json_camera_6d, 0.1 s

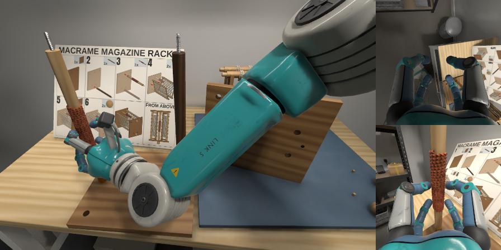R -204 27 375, -77 -36 52, 44 28 85, 42, tips 0 -28 123, 28 0 122, 0 28 123, -27 0 123. L -493 -20 142, -20 60 77, -51 -73 45, 46, tips 0 29 123, 30 0 123, 0 -30 123, -30 0 123. Base. Head -16 34. Camera 382, 0 -83 -56
{"right": {"position": [-0.204, 0.027, 0.375], "rotation": [0.452, -0.890, 0.058, 0.442, 0.280, 0.852], "gripper": 0.042, "thumb": [0.000, -0.028, 0.123], "index": [0.028, 0.000, 0.122], "middle": [0.000, 0.028, 0.123], "ring": [-0.027, 0.000, 0.123]}, "left": {"position": [-0.493, -0.020, 0.142], "rotation": [-0.837, 0.308, -0.453, -0.511, -0.735, 0.446], "gripper": 0.046, "thumb": [0.000, 0.029, 0.123], "index": [0.030, 0.000, 0.123], "middle": [0.000, -0.030, 0.123], "ring": [-0.030, 0.000, 0.123]}, "base": [0.000, 0.000, 0.000], "head": [-0.281, 0.594]}

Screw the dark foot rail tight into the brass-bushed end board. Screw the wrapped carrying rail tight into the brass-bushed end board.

{"right": {"position": [-0.204, 0.026, 0.374], "rotation": [0.453, -0.890, 0.058, 0.441, 0.280, 0.852], "gripper": 0.044, "thumb": [0.000, -0.029, 0.123], "index": [0.028, 0.000, 0.122], "middle": [0.000, 0.029, 0.123], "ring": [-0.029, 0.000, 0.123]}, "left": {"position": [-0.493, -0.020, 0.142], "rotation": [-0.837, 0.308, -0.453, -0.511, -0.735, 0.446], "gripper": 0.046, "thumb": [0.000, 0.029, 0.123], "index": [0.030, 0.000, 0.123], "middle": [0.000, -0.030, 0.123], "ring": [-0.030, 0.000, 0.123]}, "base": [0.000, 0.000, 0.000], "head": [-0.280, 0.594]}
